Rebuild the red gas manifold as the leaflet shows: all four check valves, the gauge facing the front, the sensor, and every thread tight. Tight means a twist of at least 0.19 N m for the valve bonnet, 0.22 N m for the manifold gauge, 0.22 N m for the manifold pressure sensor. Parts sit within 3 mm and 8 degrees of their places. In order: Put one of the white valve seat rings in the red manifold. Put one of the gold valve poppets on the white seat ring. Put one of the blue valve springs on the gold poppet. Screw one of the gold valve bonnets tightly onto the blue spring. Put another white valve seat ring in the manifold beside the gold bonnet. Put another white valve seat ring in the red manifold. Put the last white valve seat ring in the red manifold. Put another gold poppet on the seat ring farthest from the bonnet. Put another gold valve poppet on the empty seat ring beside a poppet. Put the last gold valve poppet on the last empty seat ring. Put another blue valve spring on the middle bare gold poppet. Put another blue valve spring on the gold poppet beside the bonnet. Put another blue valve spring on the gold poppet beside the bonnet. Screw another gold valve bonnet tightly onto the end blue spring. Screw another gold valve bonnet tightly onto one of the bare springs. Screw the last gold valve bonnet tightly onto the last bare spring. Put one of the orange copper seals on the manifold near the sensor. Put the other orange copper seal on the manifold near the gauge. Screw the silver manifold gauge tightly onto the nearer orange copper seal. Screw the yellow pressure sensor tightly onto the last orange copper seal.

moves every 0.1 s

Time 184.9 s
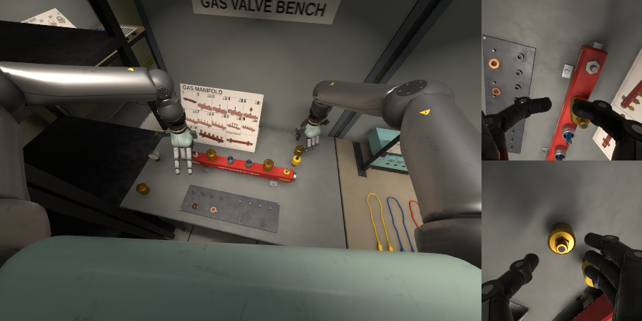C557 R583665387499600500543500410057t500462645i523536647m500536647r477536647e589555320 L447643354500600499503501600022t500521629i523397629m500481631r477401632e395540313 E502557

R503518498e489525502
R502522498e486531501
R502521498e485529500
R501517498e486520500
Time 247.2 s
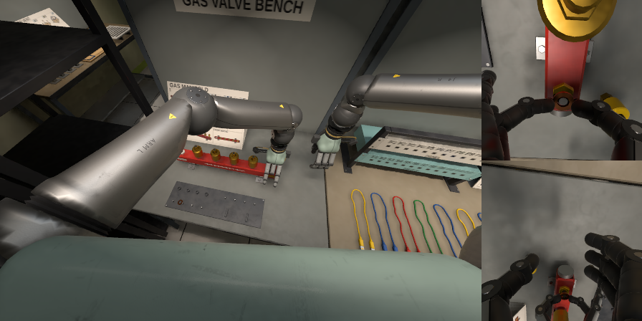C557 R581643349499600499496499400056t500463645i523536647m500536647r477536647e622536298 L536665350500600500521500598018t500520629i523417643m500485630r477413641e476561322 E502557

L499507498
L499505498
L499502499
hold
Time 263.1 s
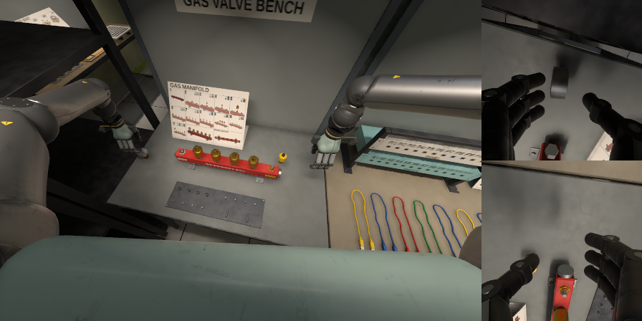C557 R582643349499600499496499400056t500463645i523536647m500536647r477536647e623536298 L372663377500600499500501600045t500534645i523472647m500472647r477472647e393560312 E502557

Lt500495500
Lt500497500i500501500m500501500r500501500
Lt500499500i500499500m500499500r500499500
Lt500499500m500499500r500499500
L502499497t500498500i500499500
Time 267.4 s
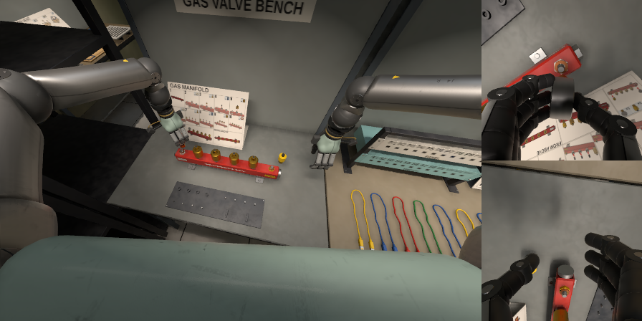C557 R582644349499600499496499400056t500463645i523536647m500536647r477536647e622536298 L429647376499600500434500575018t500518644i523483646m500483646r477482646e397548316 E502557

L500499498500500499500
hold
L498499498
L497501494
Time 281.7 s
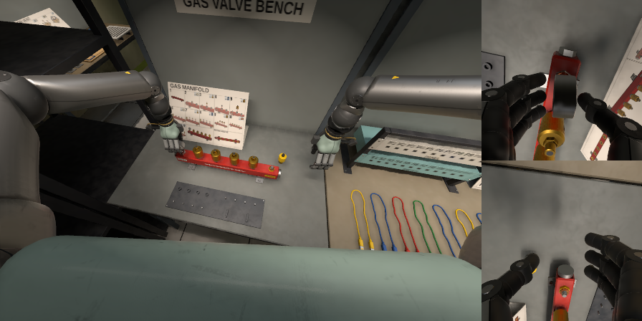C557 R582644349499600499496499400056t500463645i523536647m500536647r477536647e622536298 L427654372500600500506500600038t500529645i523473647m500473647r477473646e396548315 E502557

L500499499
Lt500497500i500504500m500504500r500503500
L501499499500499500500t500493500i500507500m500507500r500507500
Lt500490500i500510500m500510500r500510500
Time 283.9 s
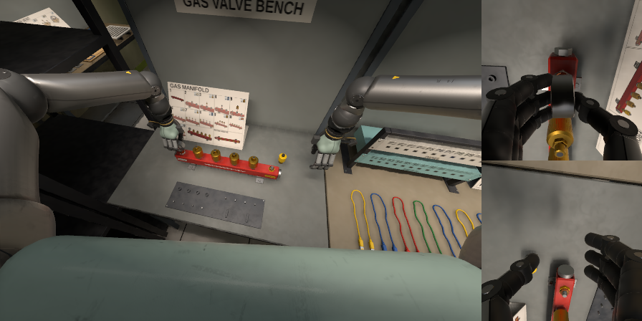C557 R582644348499600499496499400056t500463645i523536647m500536647r477536647e622536297 L428654372500600499524501597018t500520644i523482647m500484646r477486646e396547315 E502557

L500498496500508500500
L500498496500508500500
L500498496500506500500
hold
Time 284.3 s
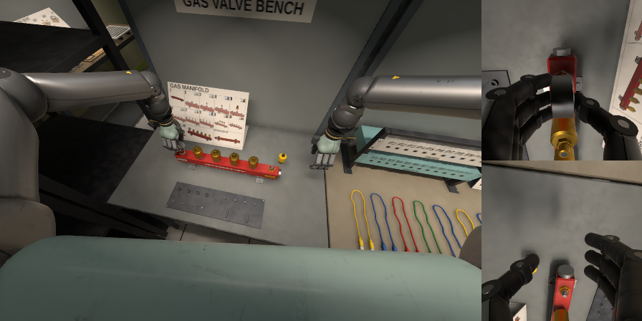C557 R582644348499600499496499400056t500463645i523536647m500536647r477536647e622536297 L427654372500600499530501595018t500520644i523481647m500484646r477487645e397547315 E502557

Li500519493m500514495r500508497
L501498496501503500500
hold
hold
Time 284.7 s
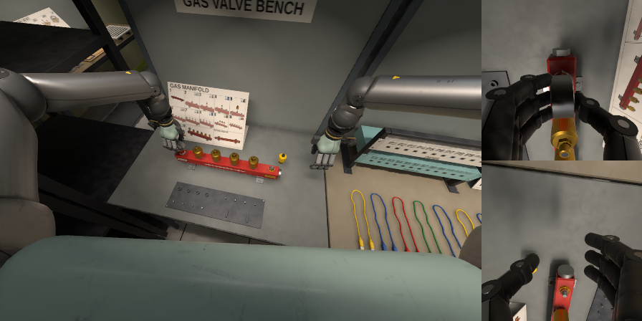C557 R582644348499600499496499400056t500463645i523536647m500536647r477536647e623536297 L428654372500600500531500595018t500520644i523481647m500484646r477487645e396547315 E502557

R491500508501495500500t500502500i500498500m500498500r500498500 Lt500478490i500515494m500511496r500506497
R480503518501488500500t500503500i500499500 L500498497500502500500t500492497i500505498m500504499r500502499
R470509528500482500500t500511498i500494499m500494499r500494499 Lt500500499i500499500m500499500r500499500
R463515535500477500500t500501500i500498500m500498500r500498500 Lt500500499
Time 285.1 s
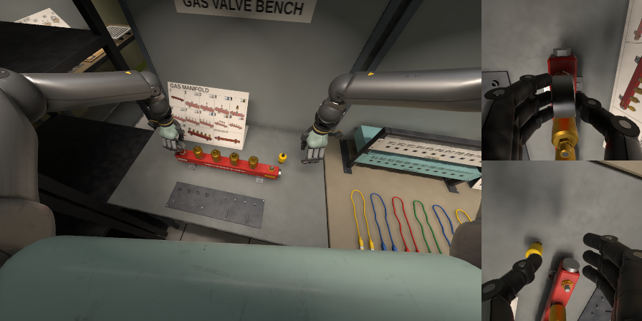C557 R572647359499600499517499402047t500468644i523533646m500533647r477532646e614537305 L427654372500600500531500595022t500523645i523480647m500483646r477486645e396547315 E502557

R462524535500475500500m500499500 Lt500499500i500499500m500499500r500498500
R466532532501475501500e454528528 L501499498t500499500i500499500m500498500
R474534524501478501500r500501500e461531521 Lt500501500i500497500m500497500r500496500e505497503
R483529515501484501500t500499500 L501498498500501500500t500505500i500493500m500492500r500491501
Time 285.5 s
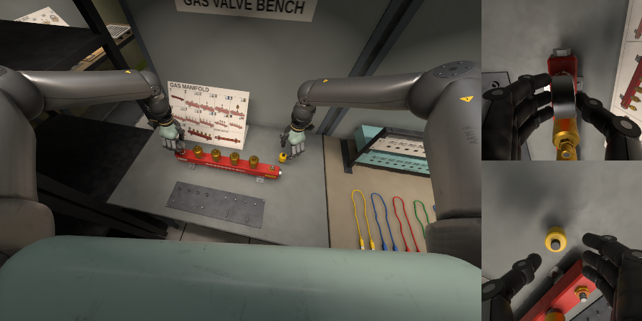C557 R559660371499600499550499413050t500466645i523533647m500533647r477533647e595547317 L428654372500600500532500595026t500524645i523478647m500481646r477483645e397546315 E502557

R492516507501491500500 L501495498t500509500i500492500m500490500r500488501
R499505500501497500500 L501493497r500490501
L501480498t500503500
L502471497500499500500
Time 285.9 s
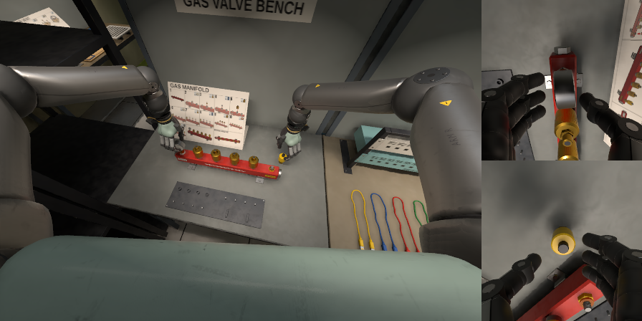C557 R558663373499600499555500416050t500465645i523533647m500533647r477533647e591550319 L428648372500600500533500594042t500531645i523471647m500472646r477473646e396543314 E502557

L511476490500495500500r500498500
L522487479499491500500
L532494470499486500500
L538498465500484500500
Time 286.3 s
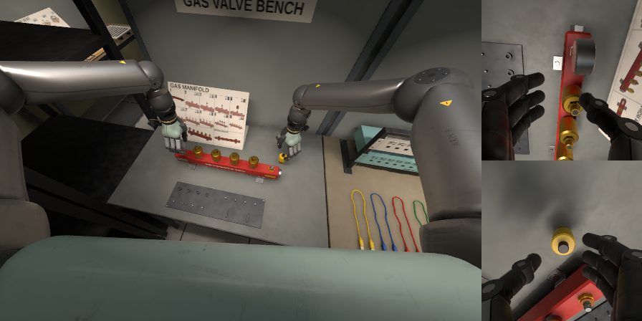C557 R558663373499600499554500416050t500465645i523533647m500533647r477533647e591550319 L439643362500600500517500599041t500531645i523471647m500472646r477471646e394541313 E502557

L534501468500486500500
L525500476500489500500
L514500486499494500500
L505500495499498499500
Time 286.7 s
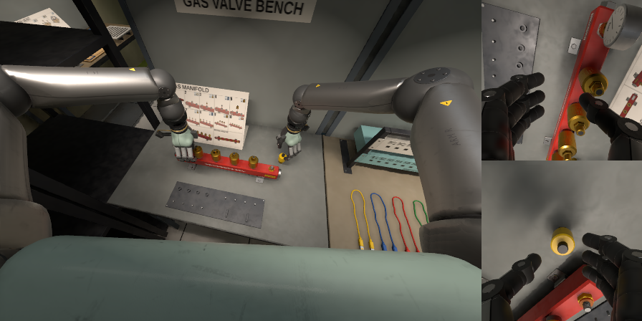C557 R558663373499600499554500416050t500465645i523533647m500533647r477533647e590550319 L448643354500600500504500600041t500531645i523471647m500472646r477471646e395542314 E502557

hold
L499499499500500500500
R500500498
R501508497
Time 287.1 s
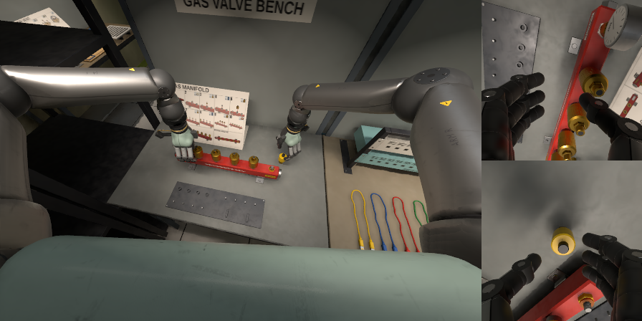C557 R558663373499600499554500416050t500465645i523533647m500533647r477533647e591550319 L448643354500600500503500600041t500531645i523471647m500472646r477471646e395542314 E502557

R501518496
R501522497
R500521499e495524500
R500516499
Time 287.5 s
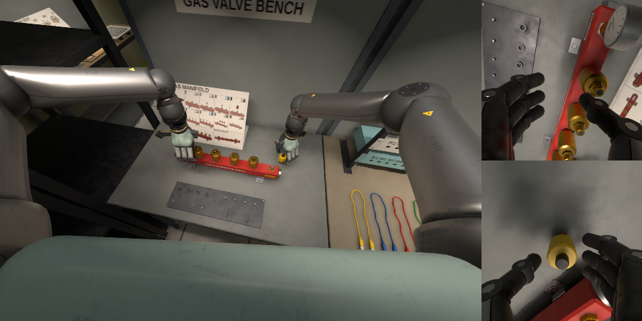C557 R558673372499600499554500416050t500465645i523533647m500533647r477533647e589557319 L448643354500600500503500600041t500531645i523471647m500472646r477471646e395542314 E502557

R501512498
R500504499
R500501498
hold
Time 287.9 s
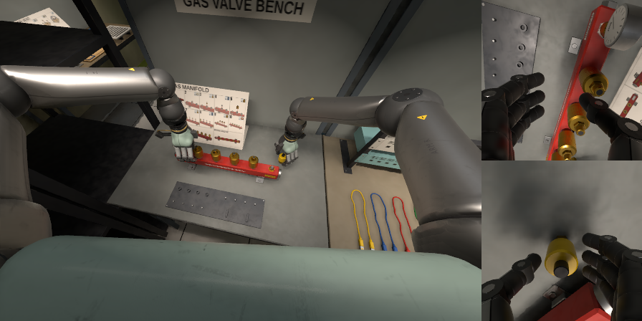C557 R558675372499600499555500416050t500465645i523533647m500533647r477533647e589560319 L448643354500600500503500600041t500531645i523471647m500472646r477471646e395542314 E502557

hold
Rt500502500i500498500m500498500r500498500
Rt500505500i500495500m500494500r500495500
Rt500509500i500492500m500491500r500491500
Rt500511500i500490500m500489500r500489500
Rt500505500i500495500m500494500r500495500
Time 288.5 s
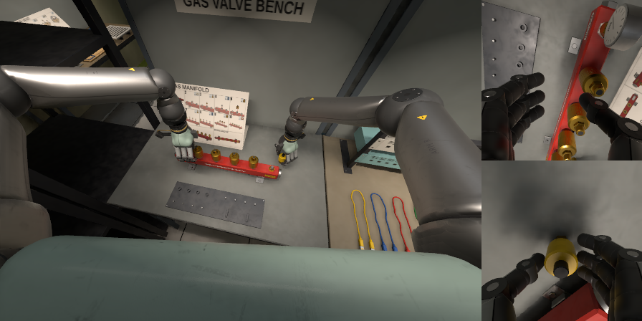C557 R558675372499600499555500416035t500472645i523526647m500525647r477525647e589560319 L448643354500600500503500600041t500531645i523471647m500472646r477471646e395542314 E502557

Rt500500499i500495500m500499500r500495500
Rt500506498i500498499m500495498r500498499
Rt500519494i500492498m500489497r500492498
R500498499t500529489i500488496m500483495r500487496
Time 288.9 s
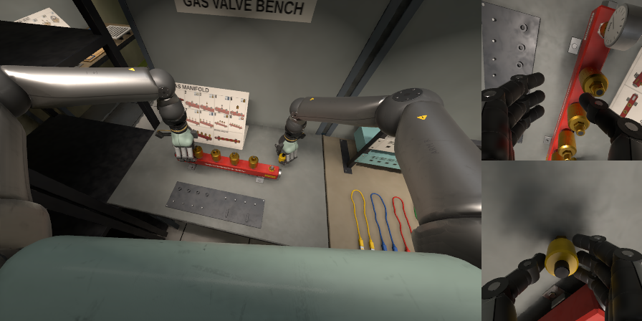C557 R558675372499600499554500416033t500475644i523521646m500525647r477520646e589560319 L448643354500600500503500600041t500531645i523471647m500472646r477471646e395542314 E502557

Rt500529488i500488496m500480494r500487496
Ri500489496m500473491r500490496
Rt500522491r500496499
R500495498t500519492i500490497m500477493r500499500
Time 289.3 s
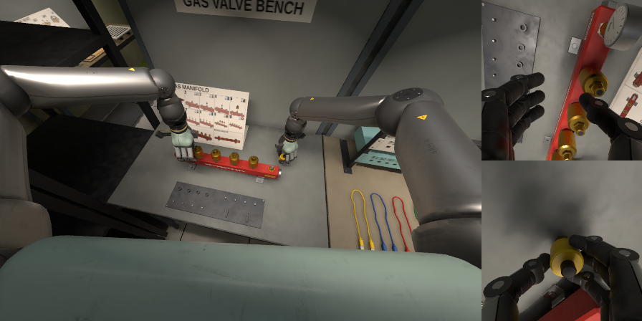C557 R558675372499600499555500416031t500480643i523517645m500529648r477510643e589559319 L448643354500600500503500600041t500531645i523471647m500472646r477471646e395542314 E502557

R501490498t500517494i500492498m500479494r500501501
R500482498t500515494i500493498r500502501
R499473497t500514495i500494498r500502501
R495463493t500513496m500481495r500503501
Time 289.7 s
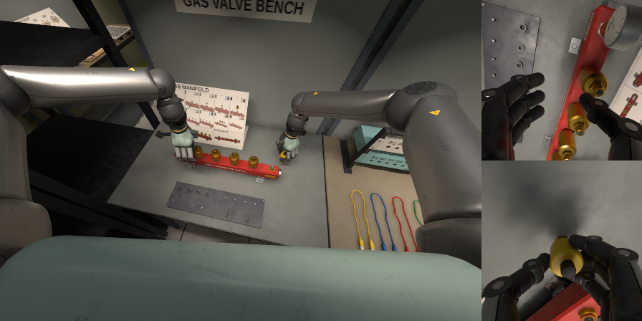C557 R557668372499600500554500416032t500479644i523517645m500529648r477511644e591555319 L448643354500600500503500600041t500531645i523471647m500472646r477471646e395542314 E502557

R490456487t500512497i500495499
R484456479t500511497i500496499m500480495
R477460472t500511497m500481495
R471472465t500510497i500498499m500485496r500502500
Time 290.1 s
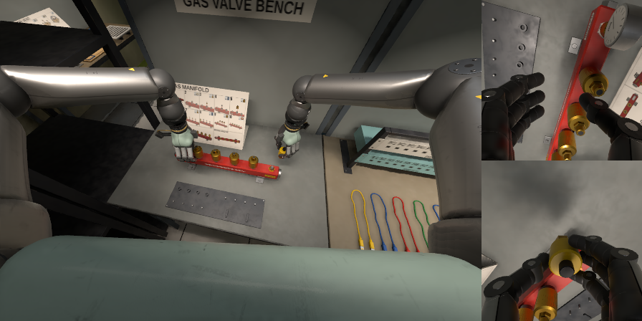C557 R550650364499600500554500416032t500478645i523517645m500528648r477514645e597544316 L447643354500600500503500600041t500531645i523471647m500472646r477471646e395542314 E502557

R469485463t500508497m500486496e496491501
R473497468t500507498i500500499
R480504477500500500500t500506498i500501500r500501501
R490505487t500509497i500499500m500483495
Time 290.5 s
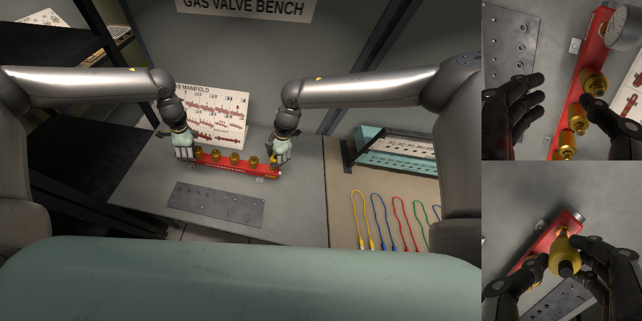C557 R539648351499600500554500416033t500477645i523517645m500527648r477515645e595542317 L448643354500600500503500600041t500531645i523471647m500472646r477471646e395542314 E502557

R497501495t500511497i500498500m500482495r500499500
Rt500512496r500498499
Ri500498500m500481495
R501499499t500511497m500483496
